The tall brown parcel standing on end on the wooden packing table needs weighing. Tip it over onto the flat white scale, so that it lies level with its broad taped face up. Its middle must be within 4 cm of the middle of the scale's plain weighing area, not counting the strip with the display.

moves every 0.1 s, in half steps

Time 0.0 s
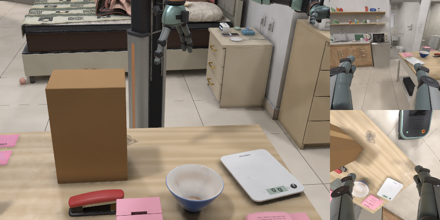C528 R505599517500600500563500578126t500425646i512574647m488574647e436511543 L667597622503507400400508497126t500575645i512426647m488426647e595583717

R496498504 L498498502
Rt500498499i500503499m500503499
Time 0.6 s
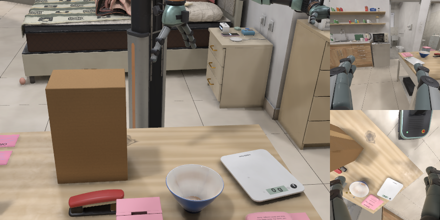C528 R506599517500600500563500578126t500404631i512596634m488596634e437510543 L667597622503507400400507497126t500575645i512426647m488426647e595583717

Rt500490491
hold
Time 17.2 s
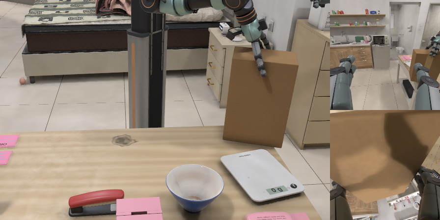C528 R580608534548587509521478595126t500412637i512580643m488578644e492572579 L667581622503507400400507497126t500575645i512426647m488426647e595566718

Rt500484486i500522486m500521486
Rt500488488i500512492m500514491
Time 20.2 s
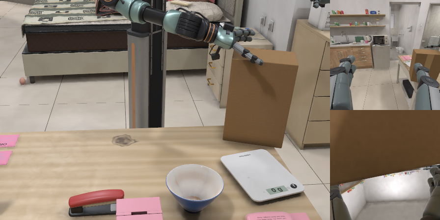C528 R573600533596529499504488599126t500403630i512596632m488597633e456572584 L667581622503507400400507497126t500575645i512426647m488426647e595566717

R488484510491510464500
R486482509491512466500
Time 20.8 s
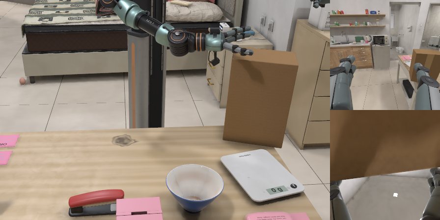C528 R569594535598491484515495599126t500403630i512596632m488597633e454574596 L667581622503507400400507497126t500575645i512426647m488426647e595566717

R465484515487518471500
R465486513489516474500
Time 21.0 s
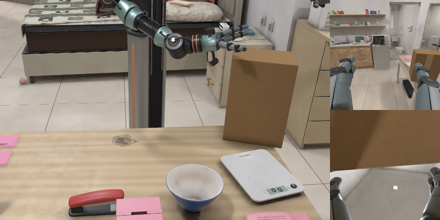C528 R564592537595477477523498597126t500403630i512596632m488597633e454575599 L667581622503507400400507497126t500575645i512426647m488426647e595566717

R468490511491512478500
R474492509493506484500
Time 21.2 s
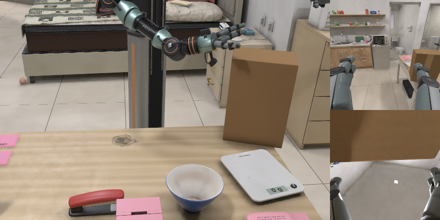C528 R561591538591468474527499596126t500403630i512596632m488597633e454575602 L667581622503507400400507497126t500575645i512426647m488426647e595566717

R480494505494504488500
R488496504496502492500
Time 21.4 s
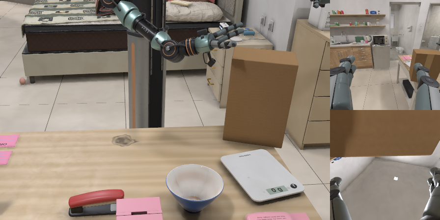C528 R559590539589464473529500596126t500403630i512596632m488597633e454575602 L667581622503507400400507497126t500575645i512426647m488426647e595566717

hold
hold
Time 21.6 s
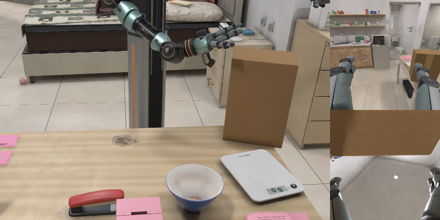C528 R558590539589462473529500596126t500403630i512596632m488597633e454575602 L667581622503507400400507497126t500575645i512426647m488426647e595566717

hold
hold
R498498498
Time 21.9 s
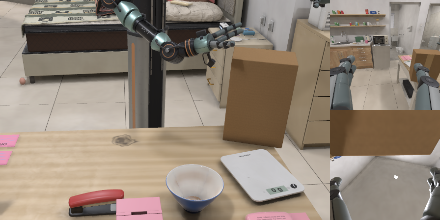C528 R558590539589462473529500596126t500403630i512596632m488597633e454575602 L667581622503507400400507497126t500575645i512426647m488426647e595566717

R498500496
hold
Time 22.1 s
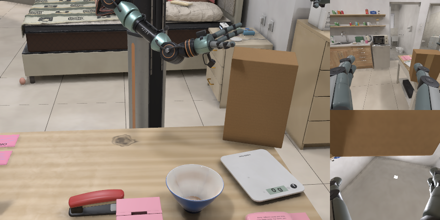C528 R558590538589462473529500596126t500403630i512596632m488597633e454575602 L667581622503507400400507497126t500575645i512426647m488426647e595566717

hold
hold
R498500502 L498500502
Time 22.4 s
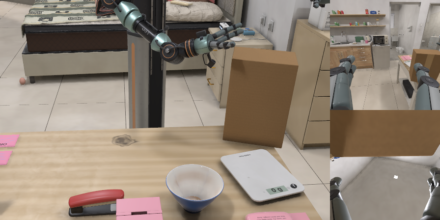C528 R558590538589462473529500596126t500403630i512596632m488597633e455575602 L667581622503507400400507497126t500575645i512426647m488426647e595566717

R496508502e500510500 L498508502e500510498
R498520502e500522500 L498520500e500522498
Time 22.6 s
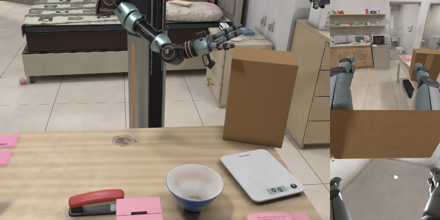C528 R558591538589462473529500596126t500403630i512596632m488597633e455576602 L667582622503507400400508497126t500575645i512426647m488426647e595567717

R498534500e500534500 L498532500e500534498
R498544500e504542498 L498542500e500540496
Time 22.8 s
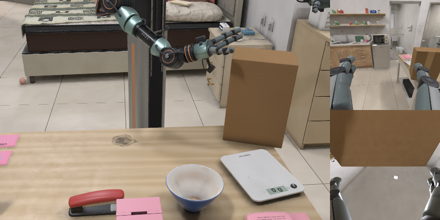C528 R558596538589462473529500596126t500403630i512596632m488597633e455580602 L667587622503507400400508497126t500575645i512426647m488426647e595571717

R498550500e506544498 L498550502e500544496
R498548500e506544500 L498548502e500542496
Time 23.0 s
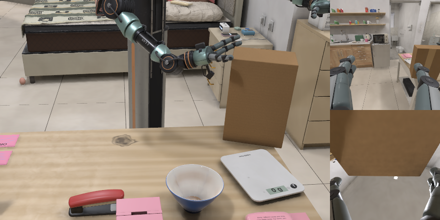C528 R558601538589462473529500596126t500403630i512596632m488597633e455584602 L667591622503507400400508497126t500575645i512426647m488426647e595575717

R498542502e502542500 L498542502e500542498
R498540502e500542500 L498538500e500542498
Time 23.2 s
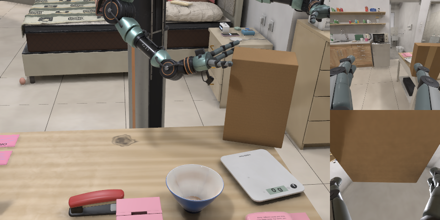C528 R558607538589462473529500596126t500403630i512596632m488597633e456589602 L667598622503507400400507497126t500575645i512426647m488426647e595580717

R498540502e500542500 L498538502e500542498
R498540502e500542500 L498538502e500542498
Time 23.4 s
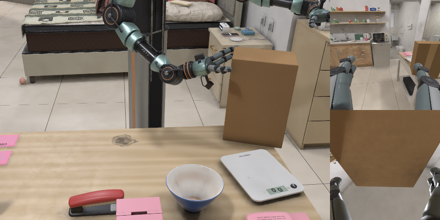C528 R558611538589462473529500596126t500403630i512596632m488597633e456594602 L667602622503507400400508497126t500575645i512426647m488426647e595585717

R498538502e500542500 L498540502e500542500
R498540500e500542500 L498542500e500542498
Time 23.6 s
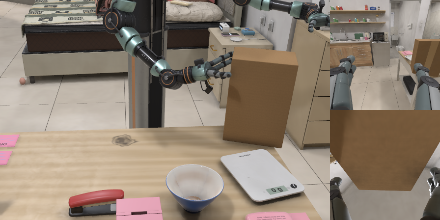C528 R558616538589462473529500596126t500403630i512596632m488597633e455598602 L667607622503507400400507497126t500575645i512426647m488426647e595589717

R498538500e500542498 L498538500e500542498
R498540500e500542500 L498538500e500542500
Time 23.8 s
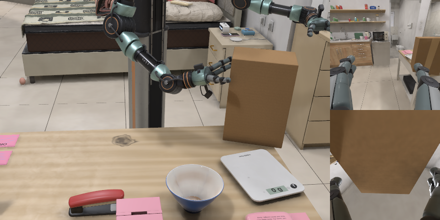C528 R558620538589462473529500596126t500403630i512596632m488597633e455603602 L667611622503507400400507497126t500575645i512426647m488426647e595594717

R498540502e500542500 L498538502e500542500
R498538502e500542500 L498538502e500542500
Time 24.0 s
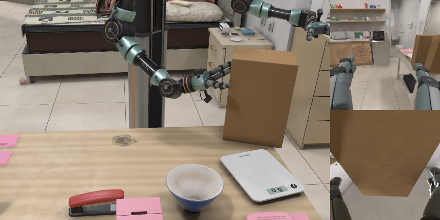C528 R558625538589462473529500596126t500403630i512596632m488597633e455607602 L667616622503507400400507497126t500575645i512426647m488426647e595598717

R498530502e496540500 L498530502e500542502
R498516500e494528500 L498516502e502528504
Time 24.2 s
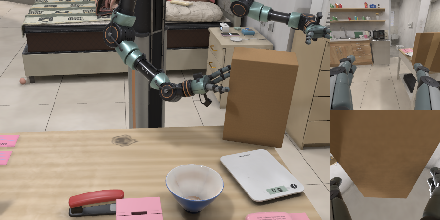C528 R558628538589462473529500596126t500403630i512596632m488597633e455612602 L667619622503507400400507497126t500575645i512426647m488426647e595603717

hold
hold
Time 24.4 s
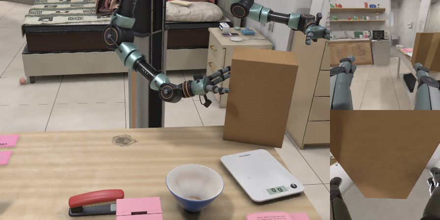C528 R558628538589462473529500596126t500403630i512596632m488597633e454613602 L667619622503507400400507497126t500575645i512426647m488426647e595604718

hold
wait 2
Rt500506505i500495503m500495502 L498498500
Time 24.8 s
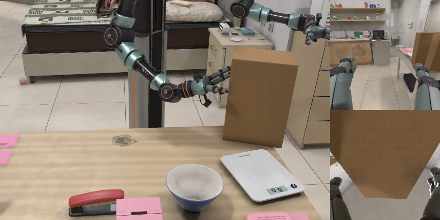C528 R558628538589462473529500596126t500403630i512596632m488597633e454613602 L667619622503507400400507497126t500575645i512426647m488426647e595604717

hold
Rt500506505i500495503m500495503
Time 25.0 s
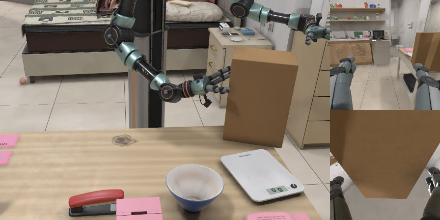C528 R558628538589462473529500596126t500405632i512594634m488594634e454613602 L667619622503507400400507497126t500575645i512426647m488426647e595604717

Rt500506505i500496503m500495504
Rt500506505i500496503m500495504
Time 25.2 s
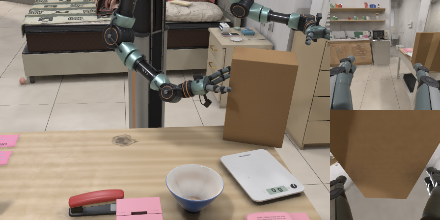C528 R558628538589462473529500596126t500410636i512591636m488590636e454613602 L667619622503507400400507497126t500575645i512426647m488426647e595604717

Rt500507505i500494504m500495504
Rt500508505i500494504m500494504
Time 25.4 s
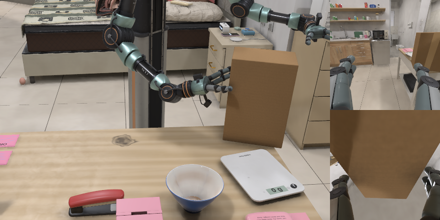C528 R558628538589462473529500596126t500414639i512588638m488587638e454613602 L667619622503507400400507497126t500575645i512426647m488426647e595604717

Rt500508505i500494504m500494504
Rt500506503i500495503m500494503
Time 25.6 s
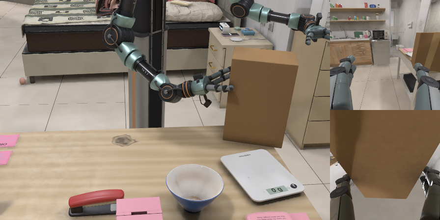C528 R558628538589462473529500596126t500418642i512585640m488585640e454613602 L667619622503507400400507497126t500575645i512426647m488426647e595604717

Rt500505502i500495503m500495503
Rt500499499i500496503m500496503
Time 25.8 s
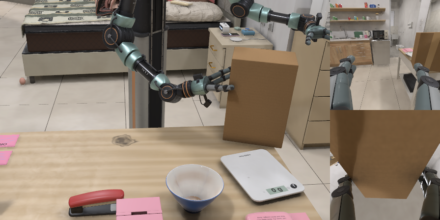C528 R558628538589462473529500596126t500422644i512582642m488580643e454613602 L667619622503507400400507497126t500575645i512426647m488426647e595604717

Ri500496503m500497503
Ri500495503m500495503
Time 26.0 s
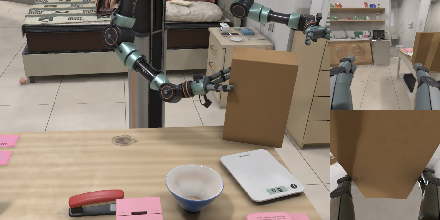C528 R558628538589462473529500596126t500420643i512580644m488579644e454613602 L667619622503507400400507497126t500575645i512426647m488426647e595604717

Ri500494503m500493502
Ri500494502m500492502
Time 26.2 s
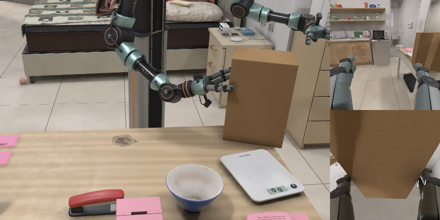C528 R558628538589462473529500596126t500420643i512577645m488576646e454613602 L667619622503507400400507497126t500575645i512426647m488426647e595604717

Ri500499501
Rm500495500
Ri500501500m500496500
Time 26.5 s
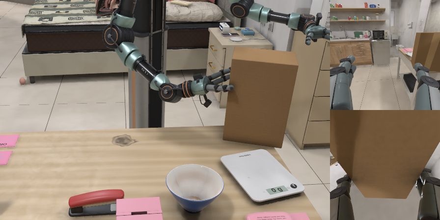C528 R558628538589462473529500596126t500419642i512577646m488569647e454613602 L667619622503507400400507497126t500575645i512426647m488426647e595604717

Rt500502501i500497501m500501500
Rt500513506i500489504m500494503
Rt500525508i500481506m500484504
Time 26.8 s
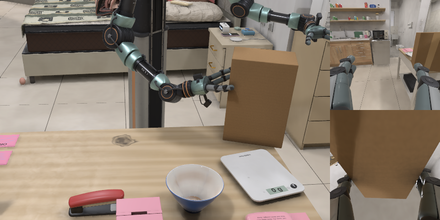C528 R558628538589462473529500596126t500421644i512575646m488569647e454613602 L667619622503507400400507497126t500575645i512426647m488426647e595604717

Rt500535508i500473506m500474504
Ri500474506
